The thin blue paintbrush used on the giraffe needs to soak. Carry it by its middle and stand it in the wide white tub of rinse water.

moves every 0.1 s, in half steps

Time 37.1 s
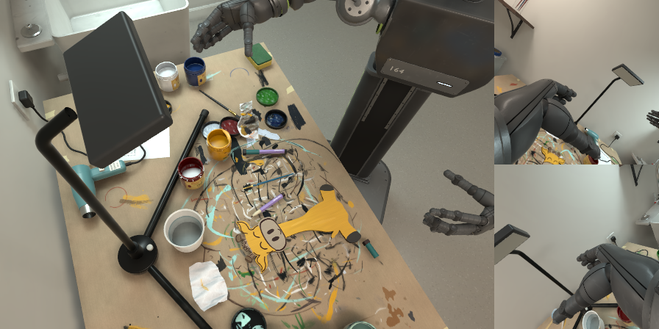C560 R495606366468530410408513537080t513490603i518589604m503590605r489590602l476588586e514595469 L590633309418509556557511581080t513510603i518411604m503411605r489410602l476412586e704659329

R501498501 L501498501
Rm500499500
Ri498500500m500484499r500491501l500498501
Ri496500500m500463488r500464495l502480506
Ri496500500m501453468r502447473l505455497
Ri497500500m502466463r502458456l506449473
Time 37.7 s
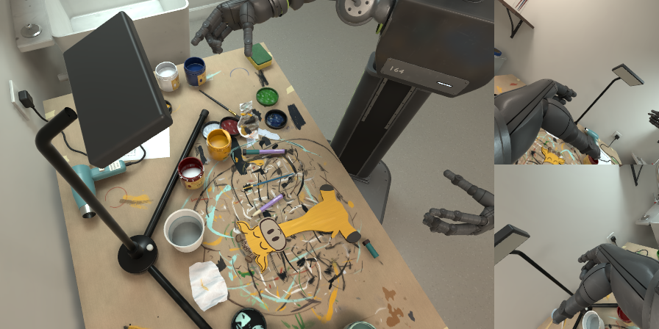C560 R495606366468530410408514537064t513490603i514589604m504544583r490542586l480552589e514595469 L590633309418509557557511581080t513510603i518411604m503411605r489410602l476412586e704659329

Rr502481463l503469461
Rl501491472
Rm500499495l500500487
Rm500500496r500501496l501500495
R503504500499500499500r500501497
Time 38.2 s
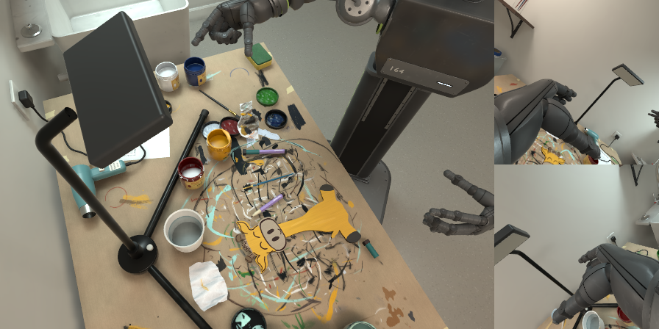C560 R495606366468530410408514537060t513489603i513589604m505536563r491533556l482532551e514595469 L590633309418509557557511581080t513510603i518411604m503411605r489410602l476412586e704659329

R509520492498496489500
R518548475498492472500e481512480
R530584459496488449500e473518468
R546618444494486423500e462530456 L501500501
R567650440492488398500e454550450
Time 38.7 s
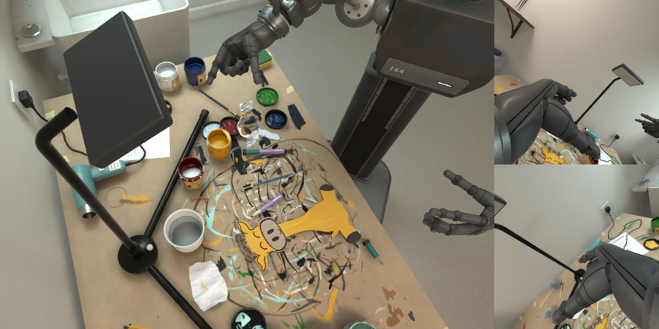C560 R501622358486534407416545530061t513489603i513589604m505537563r492534556l482532550e510598464 L590633309418509556557511581080t513510603i518411604m503411605r489410602l476412586e704659329

R590670444493494375500e449570446
R612680456495506354500e452590449
R627676469499522334500e459608456
R634660485505542320500e470624474
R627638499516560312500e485636490
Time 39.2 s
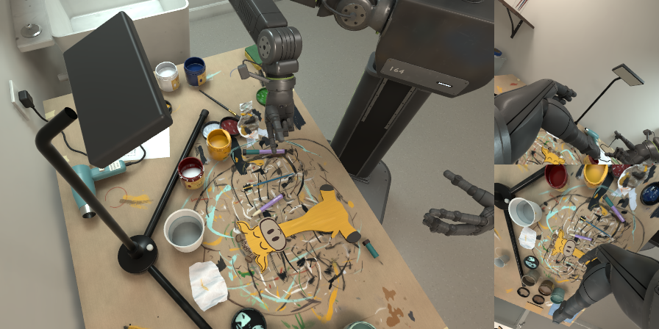C560 R527660349511530405514594531061t513489603i513589604m505537563r492534556l482532550e500618454 L590633309418509556557511581080t513510603i518411604m503411605r489410602l476412586e704659329

R610616509528576310500e500638514
R583598518538588312500e519634535
R546588526546600318500e538626555
R512580533551604329500e551606572
R483580540553604343500e560582581
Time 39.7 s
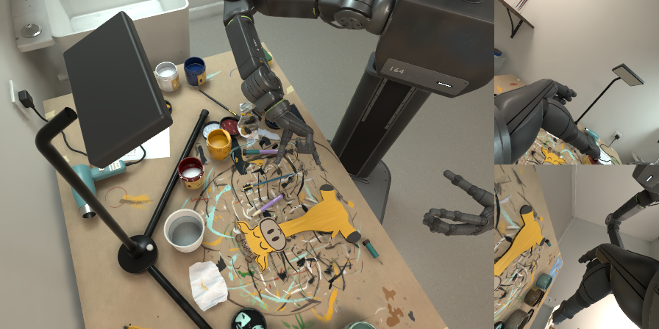C560 R539681353499552415599491493061t513489603i513589604m505537563r492534556l482532550e504646461 L590633309418509557557511581080t513510603i518411604m503411605r489410602l476412586e704659329

R464582550551598362500e564560583
R454582556547592380500e564540577
R453576558540580402500
R460564554532564426500
R469546543524546450500
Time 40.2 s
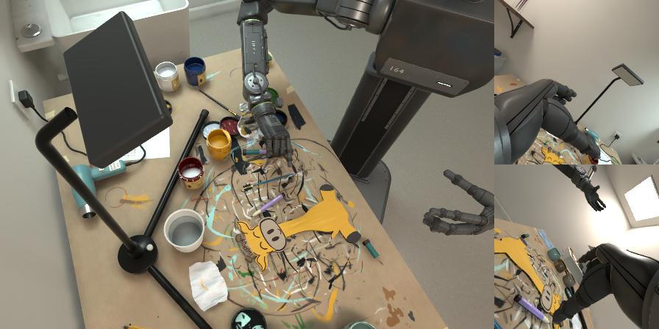C560 R530699365505576436542440432061t513489603i513589604m505537563r492534556l482532550e518655478 L590633309418509557557511581080t513510603i518411604m503411605r489410602l476412586e704659329

R482528528515528469500
R491512514507514488500
hold
hold
hold
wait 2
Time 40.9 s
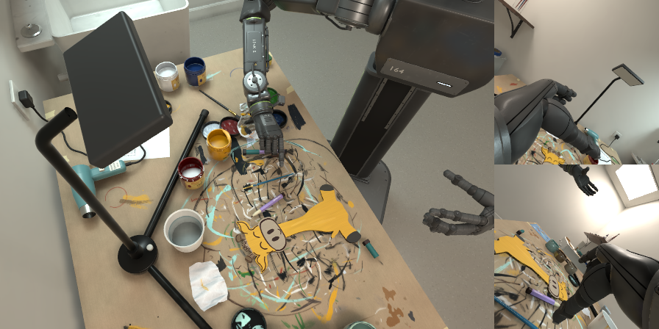C560 R528701368506579439530440426061t513489603i513589604m505537563r492534556l482532550e520655481 L590633309418509556557511581080t513510603i518411604m503411605r489410602l476412586e704659329

R504498502
hold
hold
R503498503
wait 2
R503504500t500501500i500499500
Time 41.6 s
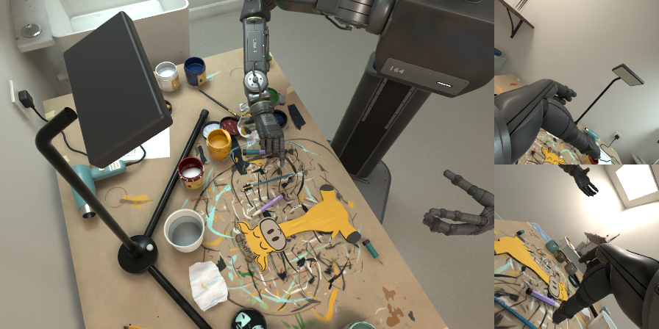C560 R528701368506579439530440426060t513489603i513589604m505537563r492534556l482532550e520654481 L590633309418509556557511581080t513510603i518411604m503411605r489410602l476412586e704659329

R501510499503500500500t500506501i500494501
R501518499506500500500t500509499i500489497
R502526496507500502500t500512494i500485489
R502532496510500502500t500513488i500487487
R503536494513500502500t500511488i500490491
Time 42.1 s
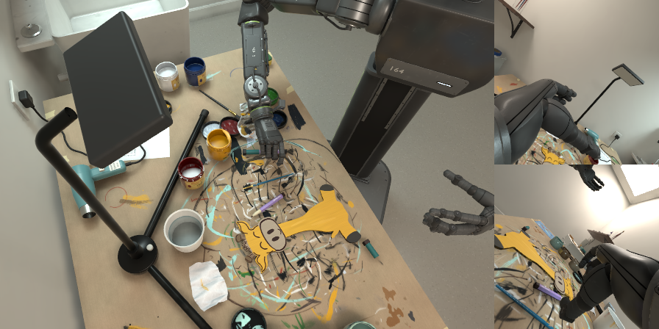C560 R529707367506582443530444423034t513506596i513569593m505537563r492534556l482532550e518655478 L590633309418509556557511581080t513510603i518411604m503411605r489410602l476412586e704659329

R503536494517500501500t501511492i501490496
R504538493520500501500t501510497i501491499
R504538493524500502500t501510499i501495500
R504536493525500504500t501509499i501495500
R504530493525500504500t500505500i500499500
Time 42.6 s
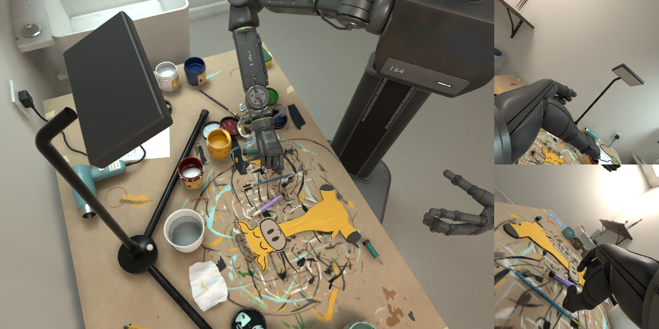C560 R529716366505590457531458415013t514521590i514558591m505537563r492534556l482532550e509649468 L590633309418509556557511581080t513510603i518411604m503411605r489410602l476412586e704659329

R504526493523500504500t499499499i500495498m500500499r500500499l500500499
R502522496521500502500t499496500i500498500m501500500r501500500l500501500
R499520499521500502500t500501500i500498501m500500501r500500501
R499516501521500502500m500500501r500500501
R497514503520500503500i500499500
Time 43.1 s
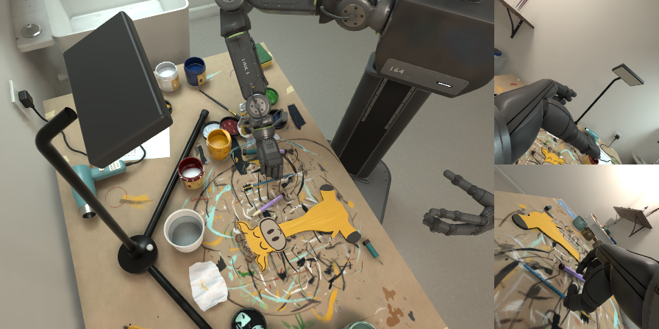C560 R530721365503596472532472409011t514522590i514556592m505536563r492534556l482533550e501641455 L590633309418509556557511581080t513510603i518411604m503411605r489410602l476412586e704659329

R497514503518500502500t501507497i502491496m500500498r500500498l500500499
R500516503518500502500t500501500i500499500m500500499r500500499l500499500
R503524497527500502500t500500501
R504530496537500504500i499504502m500500501
R507532496534498504500
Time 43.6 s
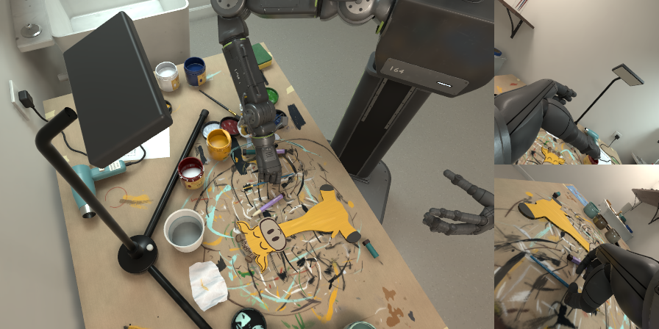C560 R529726365501600491532491406009t514524591i515554592m505536562r492534555l482532550e499642448 L590633309418509556557511581080t513510603i518411604m503411605r489410602l476412586e704659329

R507530499527498502500i500501500
R506526500
R503522500
R503516500
R500512500
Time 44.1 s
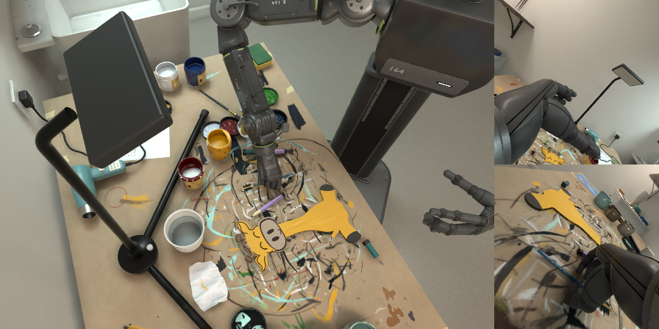C560 R530732365500600500532500405009t514524591i515555592m505536562r492534555l482532550e499645443 L590633309418509556557511581080t513510603i518411604m503411605r489410602l476412586e704659329

hold
R501504501
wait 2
Rt501502500i500498501
Rt500505500i500496501
hold
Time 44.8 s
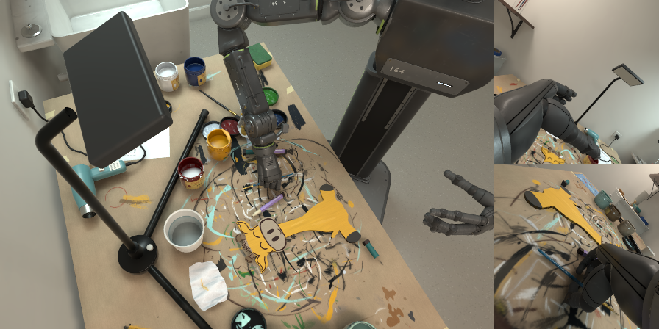C560 R529732364500600500532500405006t514526590i515553591m505536562r492534555l482532550e499646443 L590633309418509556557511581080t513510603i518411604m503411605r489410602l476412586e704659329

Rt500503500i500495500
Ri500495500
Rt500501500
Rt500502500i500496501
R501500501t500503500i500496501
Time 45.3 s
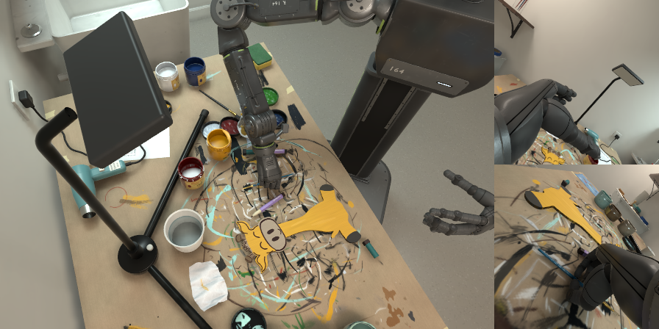C560 R529732364500600500532500405000t514529590i516547591m505536562r492534555l482532550e499646443 L590633309418509556557511581080t513510603i518411604m503411605r489410602l476412586e704659329

Rt500504500i500496500
Rt501500500i500499500
Rt501502498i501498498m500500499r500500499l500501499
Rt501503498i501497498m500500497r500500497l501500498
Rt500504498l501500498
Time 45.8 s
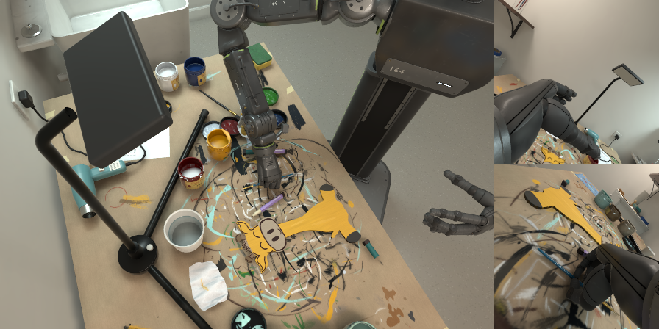C560 R529732364500600500532500405000t515531590i516545591m505536561r492534554l482533549e499646443 L590633309418509556557511581080t513510603i518411604m503411605r489410602l476412586e704659329

R501496501m500500497l501500498
R503490503m500500497r500500498l500500498
R501482501i500496499r500500498l500500498
R501478501m500500497r500500498l500500498
R501474501
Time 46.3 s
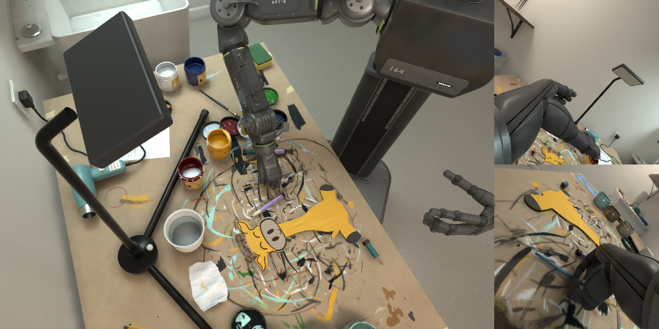C560 R529730365500600500532500405000t514531590i516545592m505537557r492533551l482533546e499644444 L590633309418509556557511581080t513510603i518411604m503411605r489410602l476412586e704659329

R501470501
R503464500i501496498m500501498r500501499l500501499
R503464500
R501466501
R501474501
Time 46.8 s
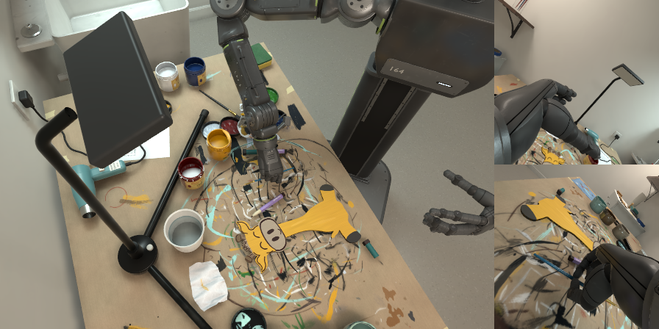C560 R529723364500600500532500405000t514531590i516544592m505538554r492534549l482534545e498641446 L590633309418509556557511581080t513510603i518411604m503411605r489410602l476412586e704659329

R501484501r499501499l500501499
R501492501
hold
hold
hold
R497482497499502499500
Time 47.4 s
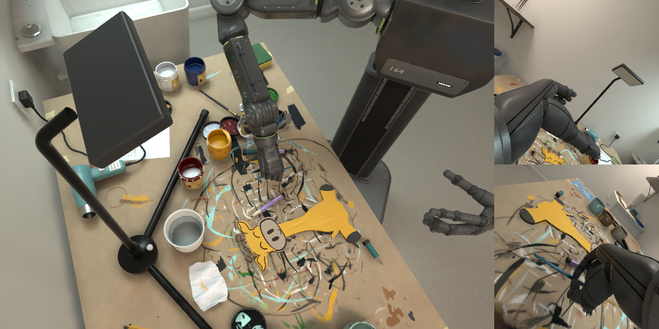C560 R529721365500600500532500405000t514531590i516544592m505538554r491535548l482535544e498640447 L590633309418509556557511581080t513510603i518411604m503411605r489410602l476412586e704659329

R490462490499504496500
R480436475496514487500
R469422464495524477500
R455418452491534470500
R448424444490540466500
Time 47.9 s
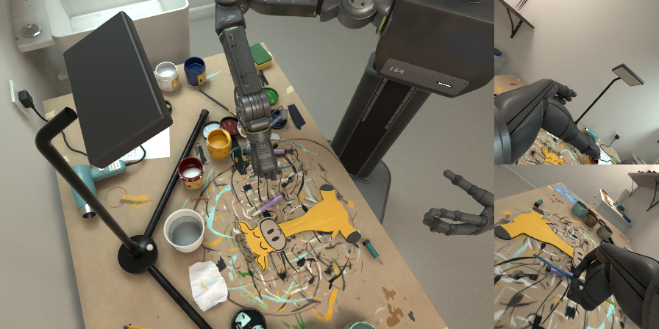C560 R524708359512599496520494402000t514531590i516544592m505538554r491535548l482535544e498636449 L590633309418509556557511581080t513510603i518411604m503411605r489410602l476412586e704659329

R444432440490542463500
R441440437489542461500
R441450437489542461500
R441456437487542463500
R440462436488544464500
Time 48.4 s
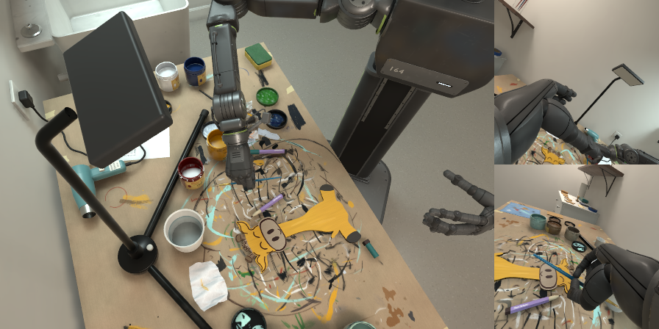C560 R512695344536591481485486402000t514531590i516544592m505538554r491535548l482535544e498636446 L590633309418509556557511581080t513510603i518411604m503411605r489410602l476412586e704659329

R440466436488544464500
R440472433490544463500
R440474433490542463500
R439478431488542464500e497514453
R439482431488544464500e499516449
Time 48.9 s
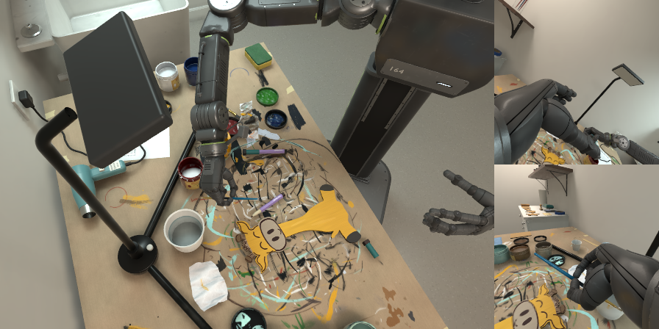C560 R499689328551576461451488414000t514531590i516544592m505538554r491535548l482535544e497640438 L590633309418509556557511581080t513510603i518411604m503411605r489410602l476412586e704659329

R437486430488544464500t502504499e501518442
R437492430488544464500
R439496431490540466500
R444502437491536470500
R455504449492528477500
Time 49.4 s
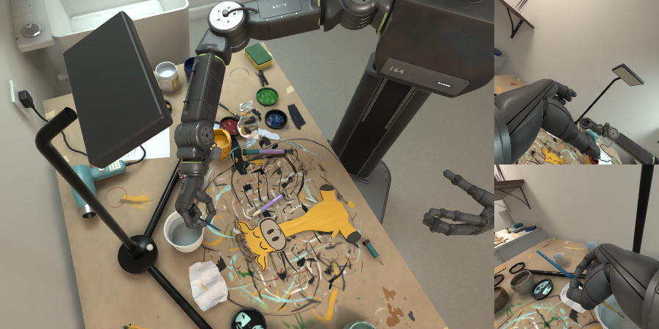C560 R485686312555557439426500433000t515531591i516544592m505538554r491535548l482535544e498645425 L590633309418509556557511581080t513510603i518411604m503411605r489410602l476412586e704659329

R469506461495522486500
R482506478
R495502491500506497500
hold
hold
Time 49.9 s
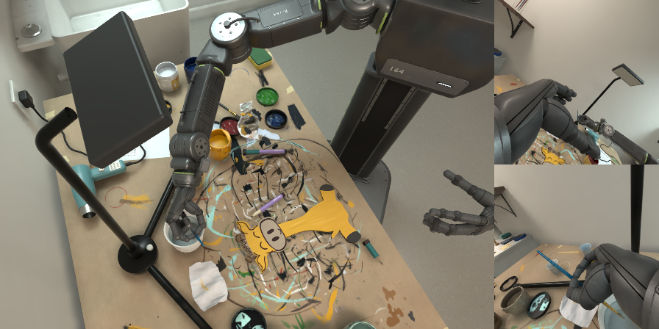C560 R481687307553552433420504440000t515531591i516544592m505538554r491535548l482535544e499647420 L590633309418509556557511581080t513510603i518411604m503411605r489410602l476412586e704659329

hold
R498510504499500501500
R497522508498500504500
R492544515500498506500
R489558518498496507500
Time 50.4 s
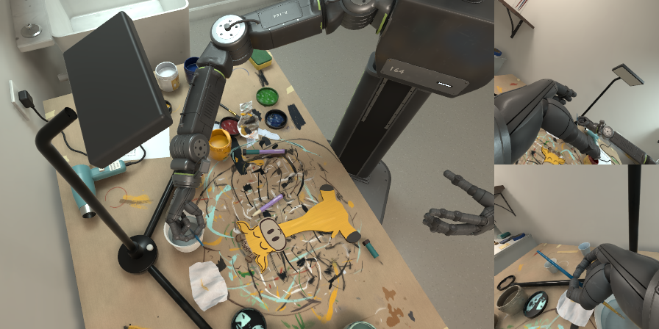C560 R480690308552553433420503440000t515531591i516544592m505538554r491535548l482535544e500649420 L590633309418509556557511581080t513510603i518411604m503411605r489410602l476412586e704659329

R489572521498496510500
R489576518498496510500
R492572515
R497560511
R500544508
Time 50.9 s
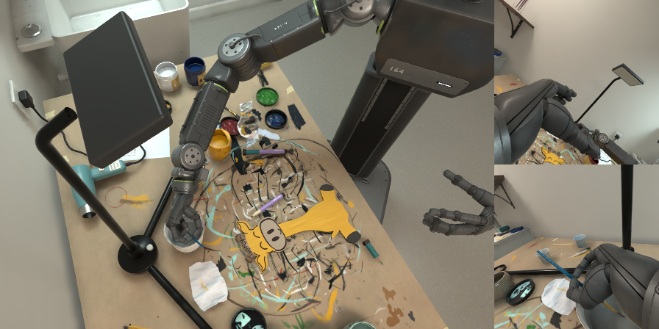C560 R477706311551555434422498438000t515531591i516544592m505538554r491535548l482535544e505662419 L590633309418509556557511581080t513510603i518411604m503411605r489410602l476412586e704659329

R501530504
R501516501
hold
hold
hold
hold
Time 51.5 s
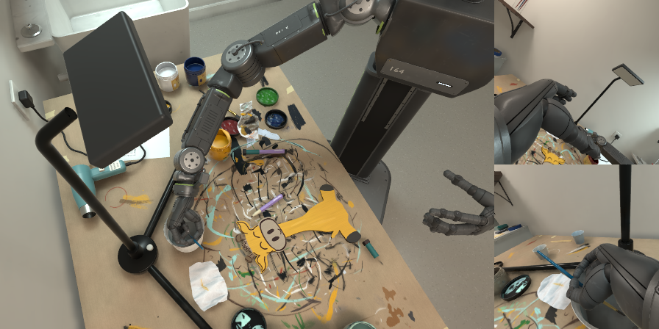C560 R477710311551555434421498438000t515531591i516544592m505538554r491535548l482535544e507666418 L590633309418509556557511581080t513510603i518411604m503411605r489410602l476412586e704659329

hold
R501496501
hold
R501496501
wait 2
Rt500502499i500498499
Rt500499500i500499500
Ri500501500
Rt500498500i500502500
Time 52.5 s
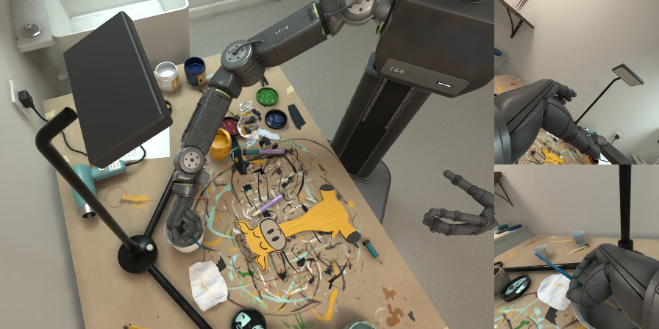C560 R477710311551555434421498438000t515530591i516544592m505538554r491535548l482535544e507665418 L590633309418509556557511581080t513510603i518411604m503411605r489410602l476412586e704659329

Rt500498500i500503500
Rt500493500i499509500m500499503r500499502l500499502
Rt499490501i498512500m500500505r500499504
Rt499493501m500500505r500499503
Rt499497500m500500505l501498503
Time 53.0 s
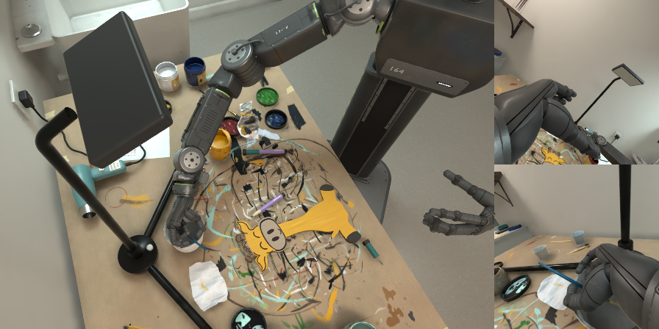C560 R477710311551555434421498438011t515522591i515555592m506537558r491534551l481534546e507665418 L590633309418509556557511581080t513510603i518411604m503411605r489410602l476412586e704659329

Rt500500499r500500502l501499503
R503488503l501499502
R501474507m500500501r500500502l500500501
R502450517r500500502l500500501
R502428531e466440546
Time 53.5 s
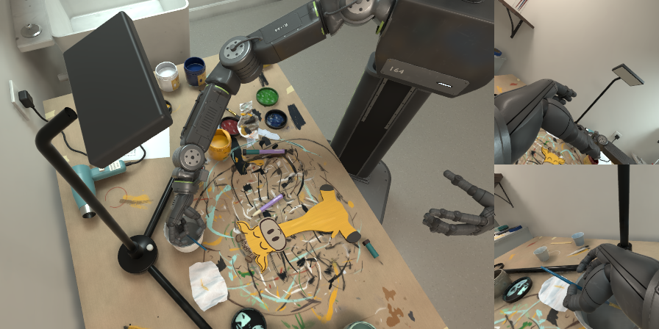C560 R477707312551555434421498438014t514521591i514558592m505537562r491534554l482532549e505663420 L590633309418509557557511581080t513510603i518411604m503411605r489410602l476412586e704659329

R503412550l500500501e462424565
R503408568e466416581
R504414578
R504422581
R505438572500498500500
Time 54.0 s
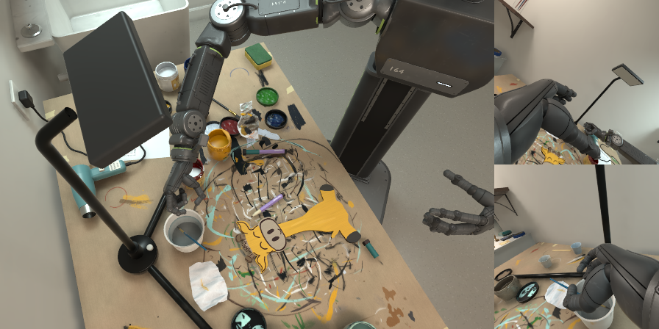C560 R477689326550555433421498439014t514521591i514558592m505537562r491534555l482532550e498645438 L590633309418509557557511581080t513510603i518411604m503411605r489410602l476412586e704659329

R504456557
R504472537
R504486519
hold
hold
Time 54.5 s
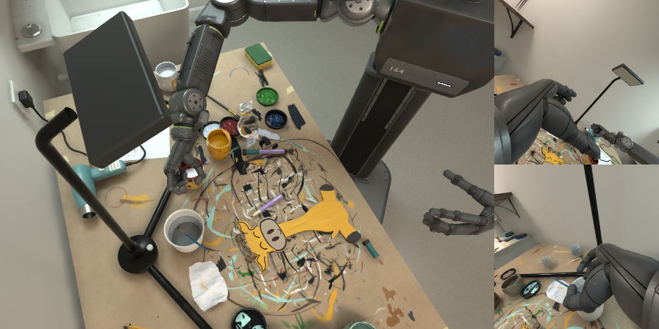C560 R478683334550555434421498438014t514521591i514558592m505537562r491534555l482532550e498640445 L590633309418509557557511581080t513510603i518411604m503411605r489410602l476412586e704659329

hold
hold
hold
R503498503
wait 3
R501500501
hold
hold
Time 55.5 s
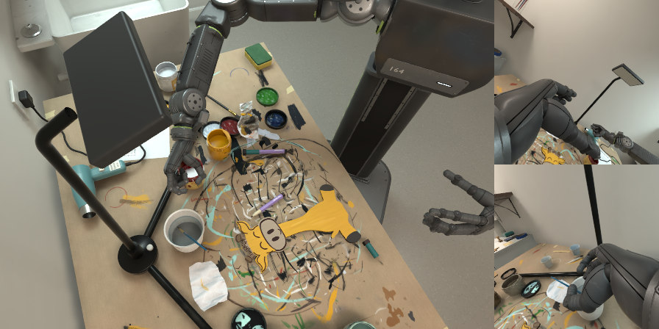C560 R478683334551555434421498438014t514521591i514558592m505537562r491534555l482532550e498640445 L590633309418509556557511581080t513510603i518411604m503411605r489410602l476412586e704659329

hold
hold
hold
hold
hold
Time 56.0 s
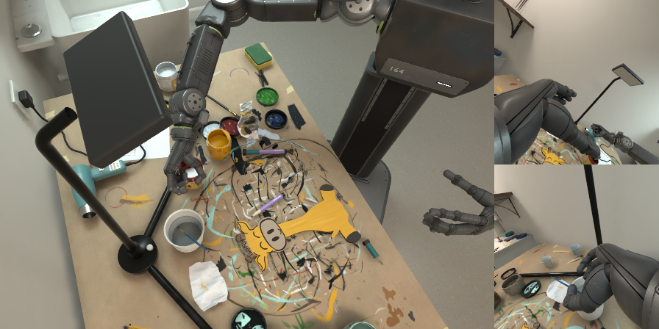C560 R478683334551555434421498438014t514521591i514558592m505537562r491534555l482532550e498640445 L590633309418509556557511581080t513510603i518411604m503411605r489410602l476412586e704659329

hold
hold
hold
hold
hold
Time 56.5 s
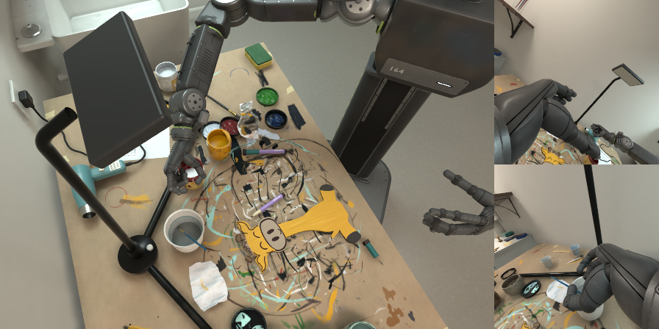C560 R478683334551555434421498438014t514521591i514558592m505537562r491534555l482532550e498640445 L590633309418509556557511581080t513510603i518411604m503411605r489410602l476412586e704659329

done
